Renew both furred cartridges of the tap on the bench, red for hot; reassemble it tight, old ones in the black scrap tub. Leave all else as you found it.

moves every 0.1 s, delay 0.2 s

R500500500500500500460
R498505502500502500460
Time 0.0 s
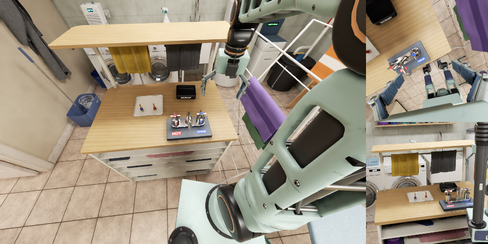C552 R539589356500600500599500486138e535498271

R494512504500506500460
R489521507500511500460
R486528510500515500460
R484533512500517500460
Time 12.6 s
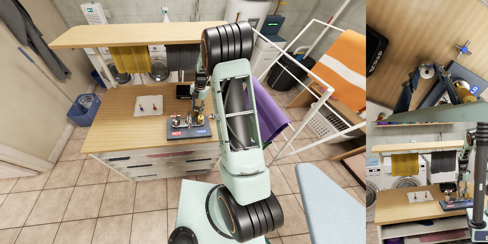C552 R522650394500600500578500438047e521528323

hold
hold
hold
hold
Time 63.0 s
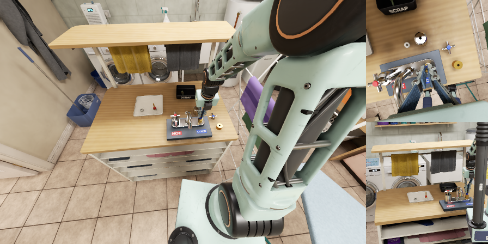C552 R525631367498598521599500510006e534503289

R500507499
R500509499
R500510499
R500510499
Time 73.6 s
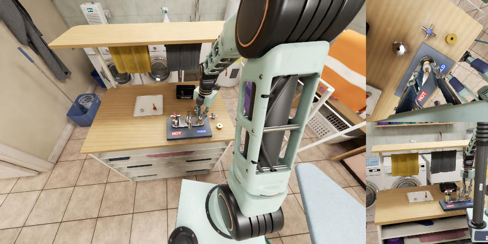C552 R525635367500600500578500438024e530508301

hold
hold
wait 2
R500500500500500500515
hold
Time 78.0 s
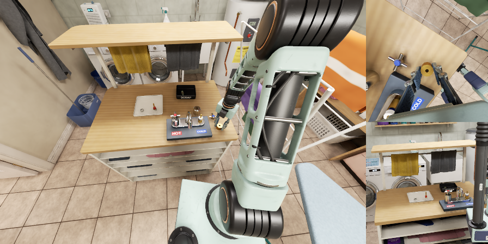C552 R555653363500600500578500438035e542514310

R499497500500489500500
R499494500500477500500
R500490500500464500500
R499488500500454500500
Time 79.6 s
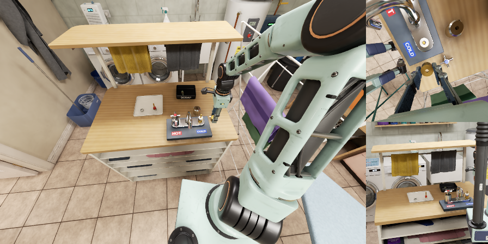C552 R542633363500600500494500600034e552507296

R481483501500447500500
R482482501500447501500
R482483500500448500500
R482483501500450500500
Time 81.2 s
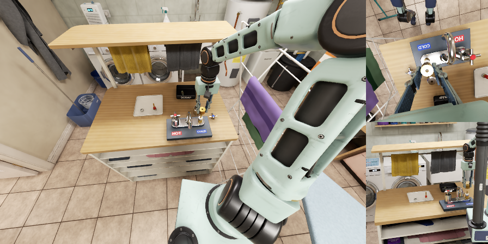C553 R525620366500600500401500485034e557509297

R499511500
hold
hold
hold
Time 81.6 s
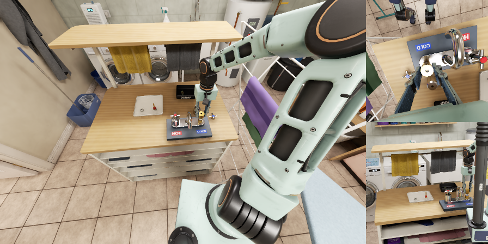C553 R524630367500600500401500485034e558512302

hold
R500502500
R501504500
R501506500
R500505500
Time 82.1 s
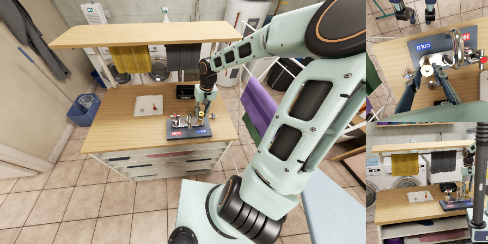C552 R524630367500600500401500485034e558512302

R499505500
R500505500
R500505499
R500505499
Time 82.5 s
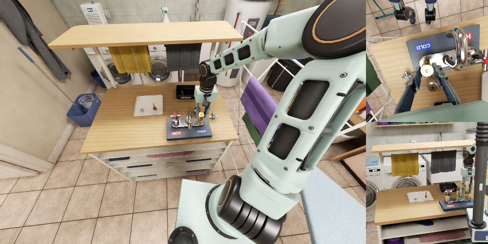C552 R525633367500600500401500485034e558513303

R500505500
R500505500
R500505500
R500505500
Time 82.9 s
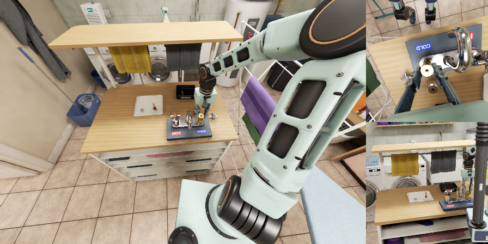C552 R525635367500600500401500485034e559513304

R500505500
R500500500
hold
hold
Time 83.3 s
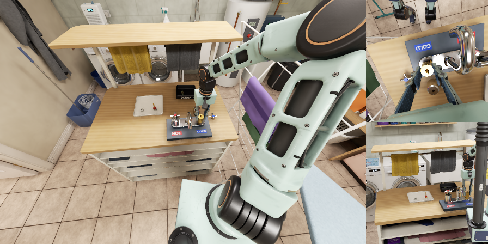C552 R525637367500600500401500485034e559514305

hold
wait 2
R500501500500525500500
R500502500500549500500
R500503500500559500500
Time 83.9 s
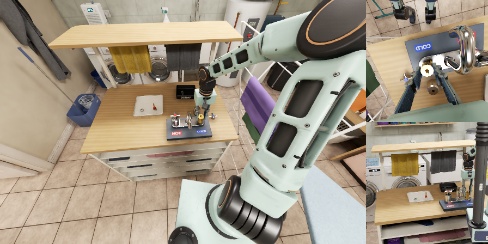C552 R525637367500600500401500485034e559514305

R500503500500559500500
R500503500500561500500
R500503500500561500500
R500503500500561500500
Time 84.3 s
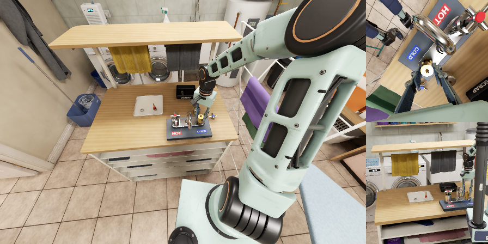C552 R525637367500600500414500551034e551512304

R501503500500560500500
R501503500500561500500
R501503500500560500500
R501503500500560500500
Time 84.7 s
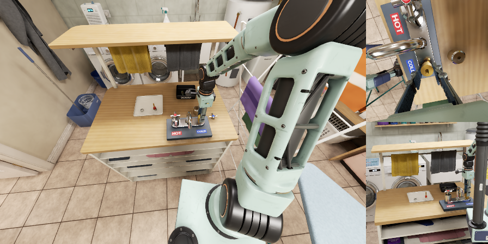C552 R525637367500600500498500600034e544510303

R501503499500560500500
R501503499500560500500
R500503499500560500500
R500503499500560500500
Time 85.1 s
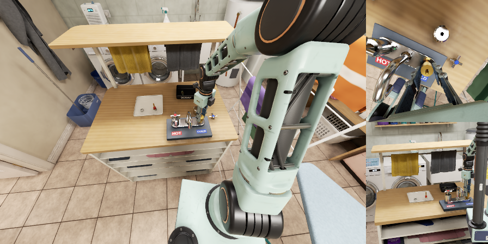C552 R525637367500600500577500563034e538509302

R500503499500559500500
R500503499500559500500
R500503499500560500500
R500503499500559500500
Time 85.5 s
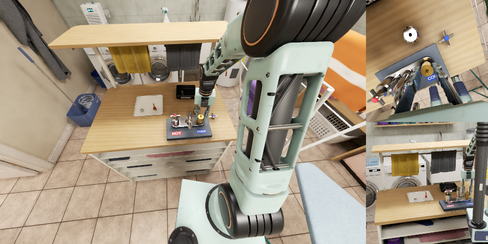C552 R525637367500600500598500479034e532509302

R500503499500561500500
R500503499500561500500
R500503499500560500500
R500503499500561500500
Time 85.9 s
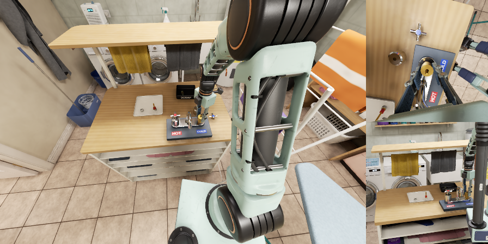C552 R525637367500600500545500411034e526509301

R500503499500560500500
R500503500501560500500
R500502500500561500500
R500500500500559500500
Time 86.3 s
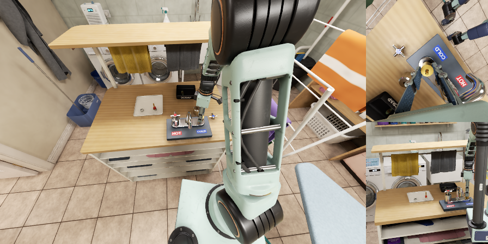C552 R525637367500600500458500409034e519510301

R500498500500555499500
R500497500500534500500
R500497500500513500500
hold
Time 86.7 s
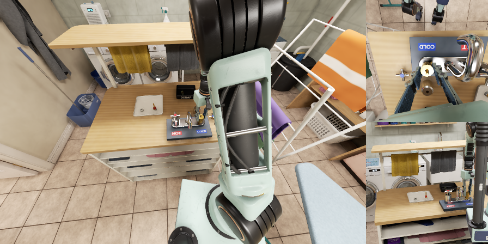C553 R525637367500600500403500474034e512511300

hold
R500500500500500500500
hold
hold
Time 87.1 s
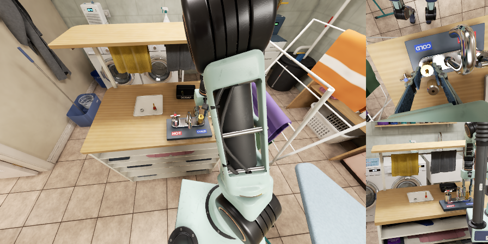C553 R525637367500600500401500485034e511512300

hold
R500500500500500500512
hold
hold
R500500499
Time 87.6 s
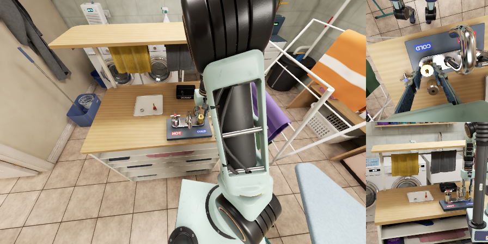C552 R525637367500600500401500486035e511512300

R500500499500498500500
R500500500500480500500
R500501501500456500500
R500501501500444500500
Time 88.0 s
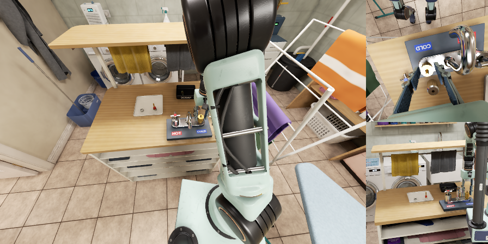C552 R525637367500600500401500485047e511512300

R500500500500440500500
R500500499500440500500
R500500500500441500500
R500500500500441500500
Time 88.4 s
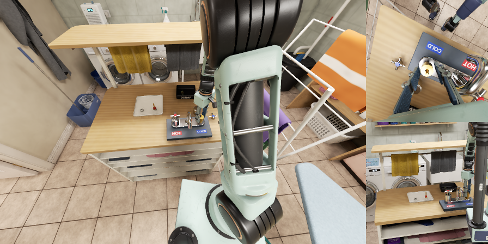C552 R525637367500600500431500428047e518510301

R500500500500441500500
R500500500500439500500
R500500500500440500500
R500500500500441500500
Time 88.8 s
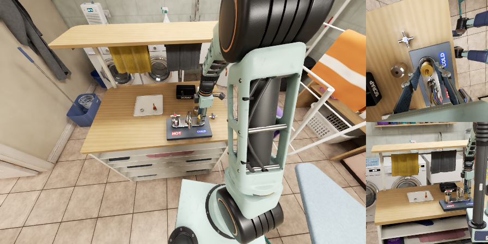C552 R525637367500600500524500403046e524509301

R500500500499441500500
R500500500499441500500
R500500500500440500500
R500500500500441500500
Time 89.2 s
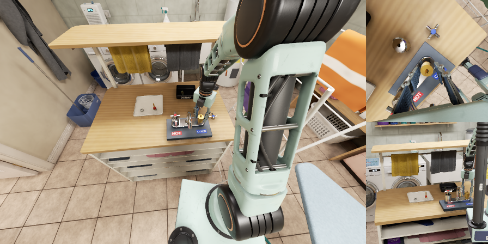C552 R525637367500600500591500458047e530509302

R500499500500440500500
R500500500500440500500
R500500499500441500500
R500500500499441500500
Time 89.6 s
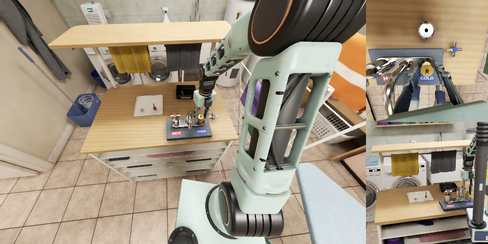C552 R525637367500600500594500535047e536509302

R500500500499441500500
R500500500500441500500
R500500500500440500500
R500500500500440500500
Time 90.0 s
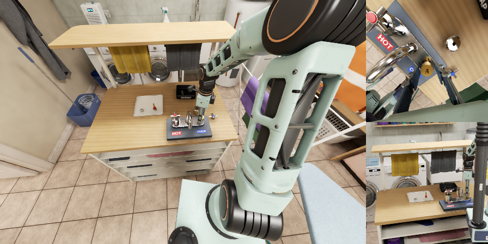C552 R525637367500600500532500595047e542510303

R500501500500440500500
R500501499500441500500
R500500500500441500500
R500500501500441500500
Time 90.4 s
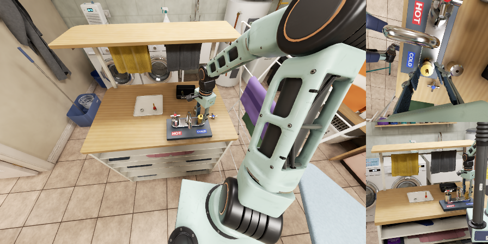C552 R525637367500600500436500577046e549511304

R500500500500441500460
R500500500500461500460
R500500500500484500460
R500500500500497500460
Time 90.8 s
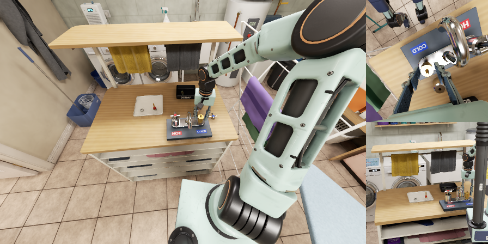C552 R525637367500600500400500510047e557514305

hold
R500500500
R500500500500502500500
R500500500500520500500
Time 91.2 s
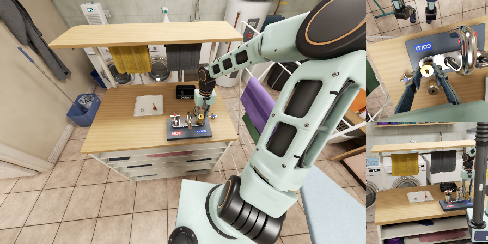C552 R525637367500600500401500485035e559514305

R500500500500544500500
R500500500500557500500
R500500500500559500500
R500500500500561500500
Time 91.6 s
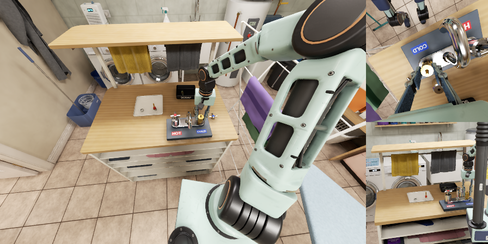C552 R525637367500600500402500517034e555513305

R500500500500560500500
R501500500500560500500
R501500500500561500500
R501500500500559500500
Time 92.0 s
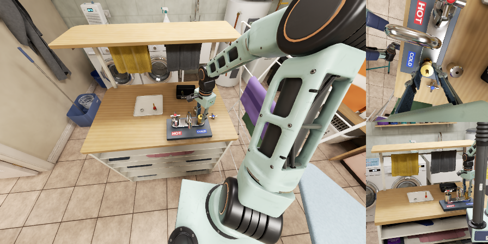C552 R525637367500600500451500587034e548511304

R501500500501560500500
R501500500501561500500
R501500500501560500500
R500500499501559500500
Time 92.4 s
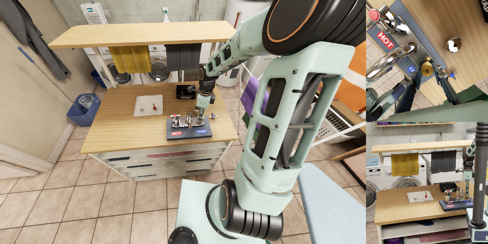C552 R525637367500600500538500592034e541510303

R500500499500560500500
R500500499500559500500
R500500499500560500500
R500500499500560500500
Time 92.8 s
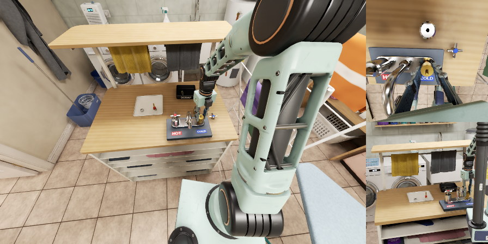C553 R525637367500600500592500538034e535509302

R500500499500560500500
R500500500500559500500
R500500500500560500500
R500500500500559500500
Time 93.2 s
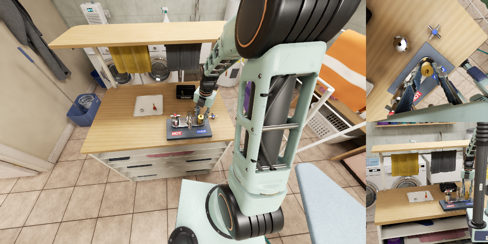C553 R525637367500600500582500442034e529509301

R500500500500560500500
R500500500500560500500
R500500500500559500500
R500500500500559500500
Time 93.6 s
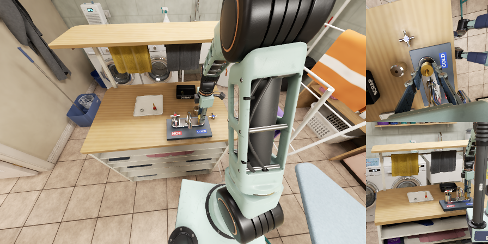C552 R525637367500600500505500400034e523509301

R500500500500560500500
R500500500500561500500
R500500500500559500500
R500500500500539500500
